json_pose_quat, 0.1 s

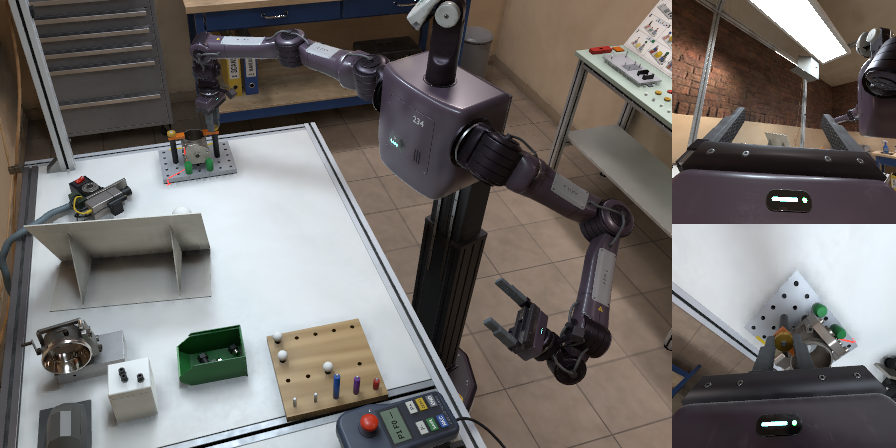R 321 -740 147, 0 0 -100, 84 54 0, 25. L 250 442 320, 45 -69 57, -84 -55 0, 110. Base. Camera 1052 953 1282, -45 -61 -65, -82 57 3
{"right": {"position": [0.321, -0.740, 0.147], "rotation": [0.001, -0.479, -0.878, -0.001], "gripper": 0.025}, "left": {"position": [0.250, 0.442, 0.320], "rotation": [0.422, 0.410, -0.221, 0.778], "gripper": 0.110}, "base": [0.000, 0.000, 0.000]}

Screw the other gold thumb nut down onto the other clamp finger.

{"right": {"position": [0.320, -0.738, 0.148], "rotation": [0.002, -0.661, -0.751, -0.001], "gripper": 0.014}, "left": {"position": [0.250, 0.443, 0.319]}}
